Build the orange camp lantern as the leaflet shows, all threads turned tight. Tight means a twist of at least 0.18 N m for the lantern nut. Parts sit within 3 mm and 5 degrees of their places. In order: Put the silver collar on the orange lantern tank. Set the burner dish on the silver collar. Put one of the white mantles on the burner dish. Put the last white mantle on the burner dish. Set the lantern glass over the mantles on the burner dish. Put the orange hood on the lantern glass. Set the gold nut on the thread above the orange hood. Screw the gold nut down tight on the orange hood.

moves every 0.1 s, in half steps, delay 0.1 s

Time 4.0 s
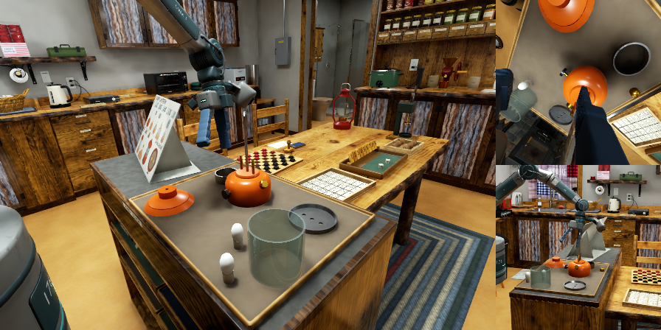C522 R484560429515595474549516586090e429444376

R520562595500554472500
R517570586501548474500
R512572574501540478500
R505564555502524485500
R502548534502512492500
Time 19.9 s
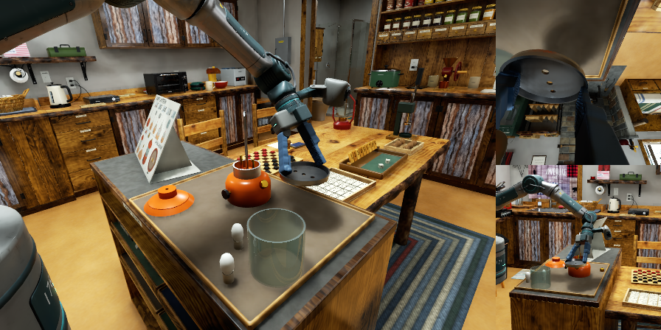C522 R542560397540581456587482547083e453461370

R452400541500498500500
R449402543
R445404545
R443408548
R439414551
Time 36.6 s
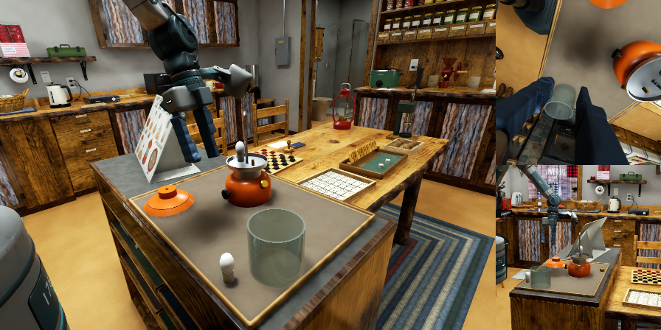C522 R480552382524595480562501579040e419420348

R525556398504490502500
R527560402504492502500
R526562407
R525564413500498500500
R518560429
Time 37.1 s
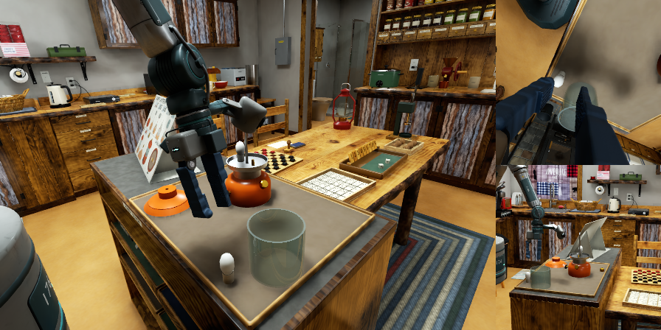C522 R487568356522596485556500583040e430422340

R510548450
R502530473
R498510489
hold
hold
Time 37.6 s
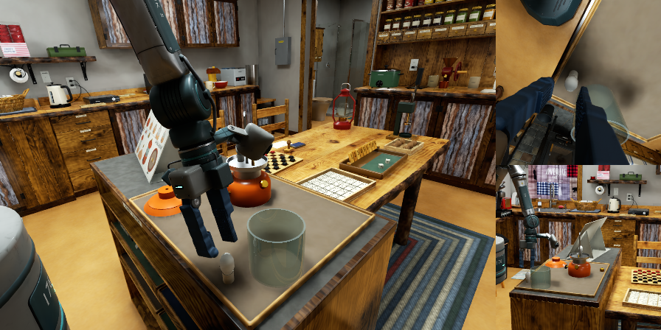C522 R488578346522596485556500583040e440427338

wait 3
R498498501
hold
R498498501
hold
hold
R497514499
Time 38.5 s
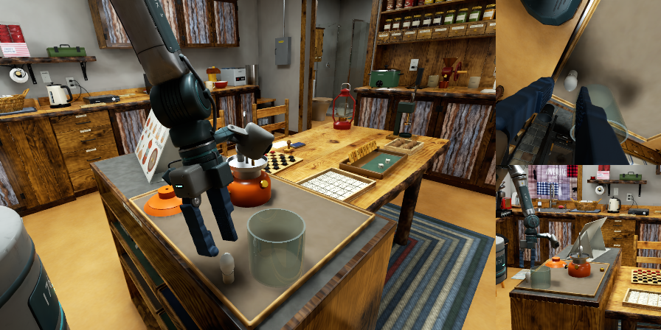C522 R489578346522596485556500583040e440428339

R497530499
R498540501
R497540499
R497534499
R497526499500500500489
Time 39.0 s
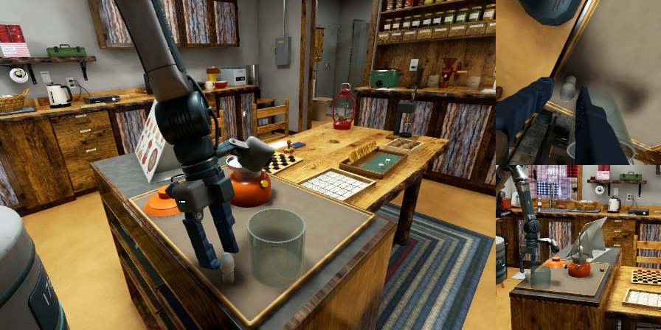C522 R488586346522596485556501583040e446433342

R494514494
R492502491
hold
hold
hold
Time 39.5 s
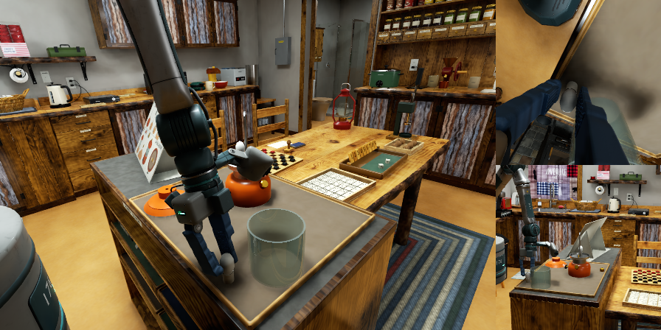C522 R488589345522596485556501583029e448435343

R497500499500500500493
R497498499
hold
hold
R497486499
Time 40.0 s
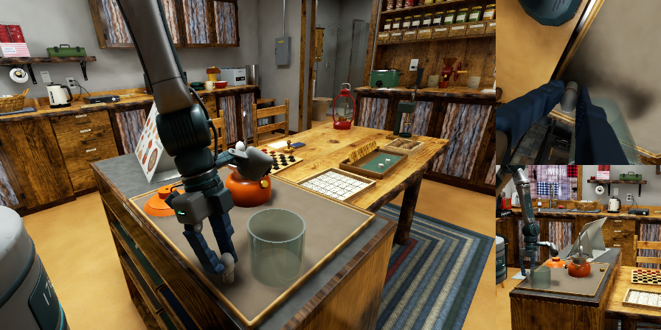C522 R488589345522596485556501583024e448436343

R497462499
R497446499
R497446499
R497460499
R497480499
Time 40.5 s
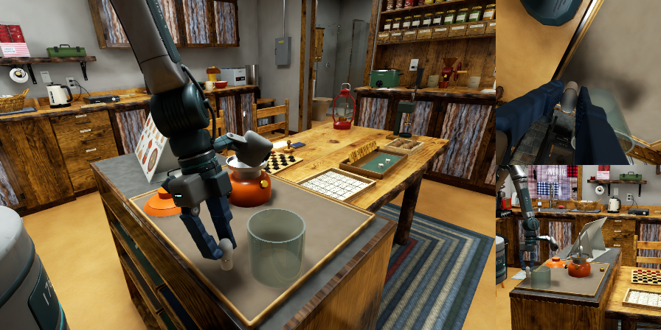C522 R488580346522596485556500583024e442429339

hold
hold
hold
R499474503498494501500
R500450507498484504500
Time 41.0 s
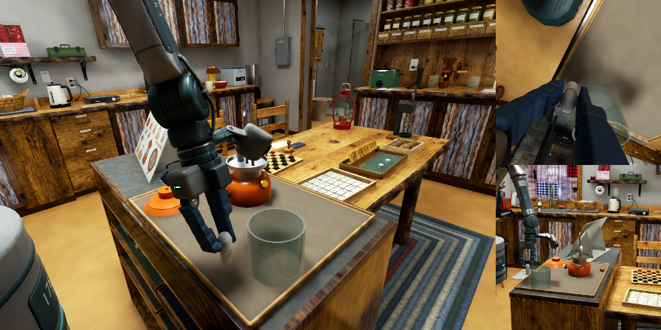C522 R488578346522596485556501583024e440427338

R500434519498468508500
R501432529498454513500
R505436539499446514500
R505442544499442514500
R505448546501438513500
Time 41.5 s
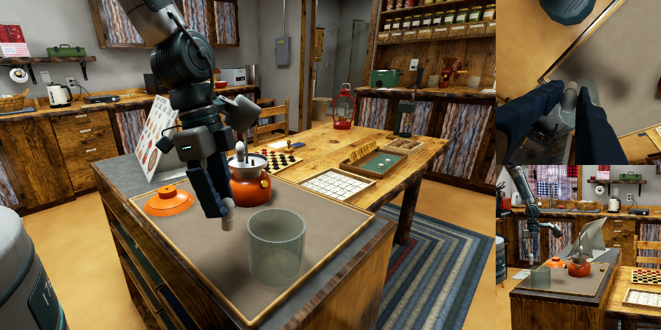C522 R489562352518598490526505596024e429420333

R505452551503438512500
R507456554503438512500
R508458556503438510500
R509462558505438509500
R507464559505438509500
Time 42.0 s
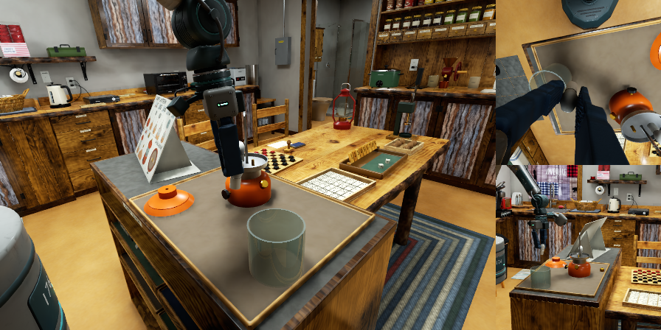C522 R492550366511599500468504595024e425418333

R508468560506438506500
R508470563508438505500
R508474563509440504500
R509478565508440502500
R510482567510440501500
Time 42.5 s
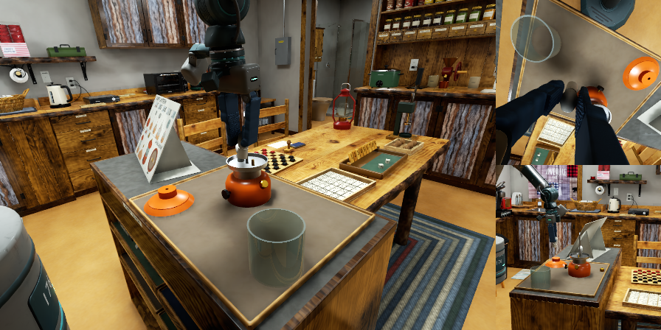C522 R495542383503600510422496562024e427420336

R510486567512438500500
R510492567513438499500
R511498568512440497500
R511510568514442496500
R510524567516442495500
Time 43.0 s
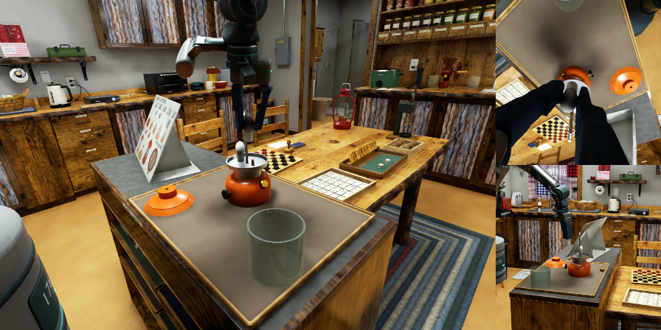C522 R498539402495598519401493508024e434425343

R507546554515448493500
R505564539513458494500
R501562521508476498500
R500550504503492498500
R497526499
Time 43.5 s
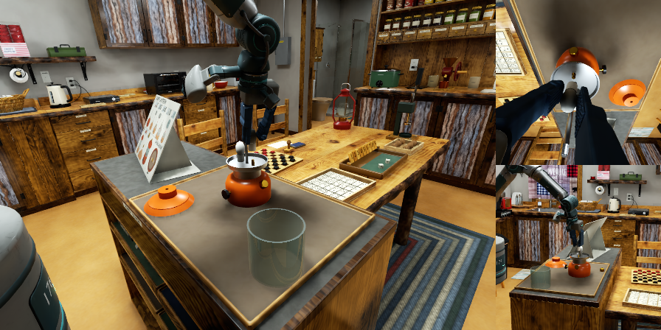C522 R500553415488596526406498466024e443436352

hold
hold
hold
R500504496
R500510496
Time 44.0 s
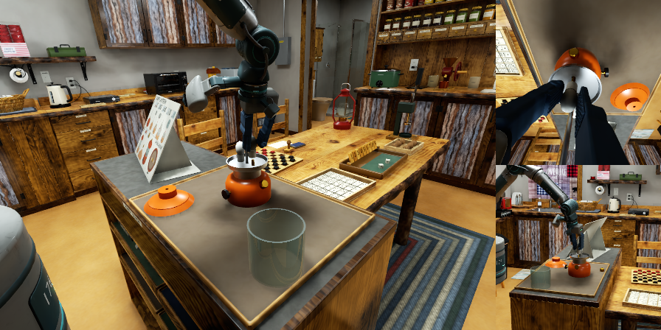C522 R500556415489596526406499466024e444437352

R500516496
R499518498
R497520499
R497518499
R497510499
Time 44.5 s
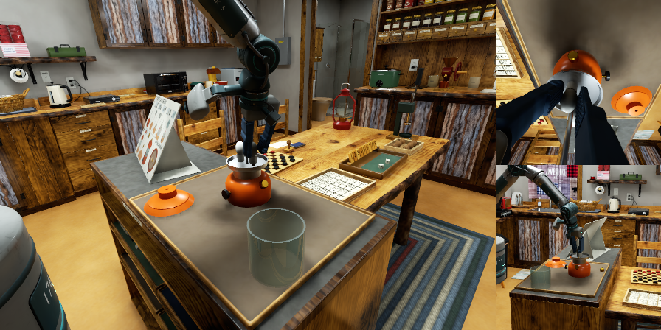C522 R500561414489596526406499466024e446439353

hold
hold
R499498498500498500509
hold
R499498498500500500500
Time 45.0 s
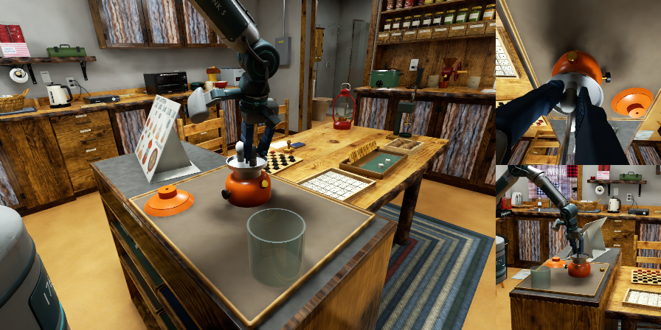C522 R500562414489596526406499465024e446440354

hold
hold
hold
R496492498
R494480494
R495462491
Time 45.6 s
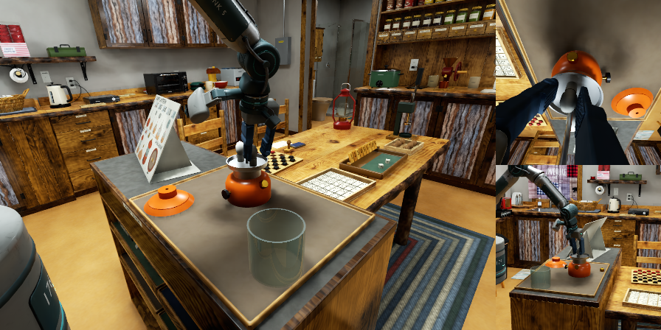C522 R500562414489596526406499466034e446440354

R500444488
R509448469497500499500
R521470438493500497500
R530494410491500496486
R535510395488500496500
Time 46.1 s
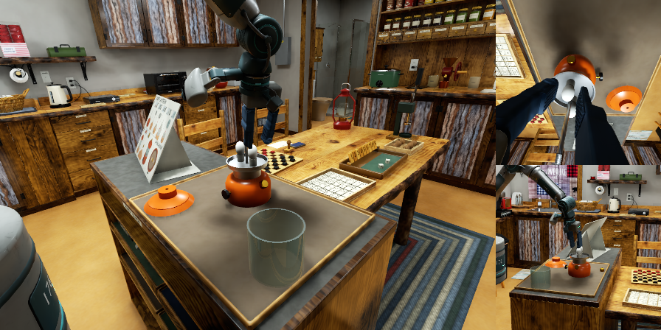C522 R502552407490596524406499466034e443434348

R539520390484500493500
R539524390484500493500
R537528391482500494500
R537532391481500492500
R536536397483500491500
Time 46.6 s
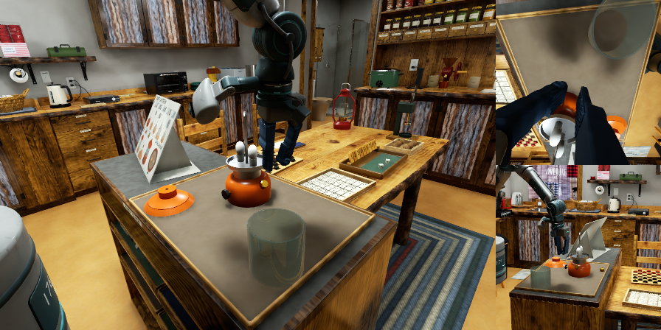C522 R512557378495599512406499465020e447433339

R533538400484500493500
R527534416487500494500
R519530442
R508520467495500499500
R502508487
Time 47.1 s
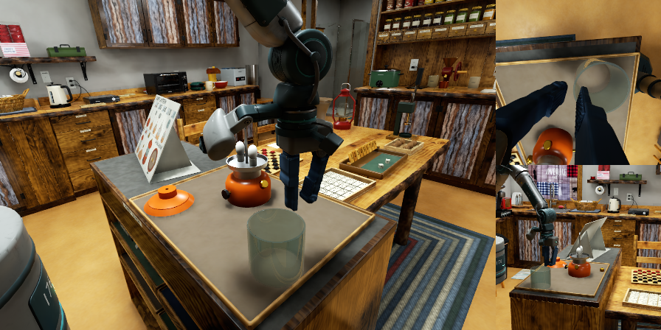C522 R521567354499600502406500465020e454437332

hold
hold
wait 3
R496496500
hold
hold
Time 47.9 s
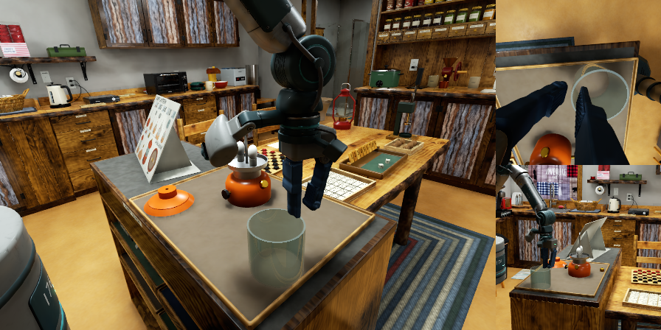C522 R521568353499600500406499465020e455437332

hold
R497512502
R497528502
R498540501
R497540499
R497534499
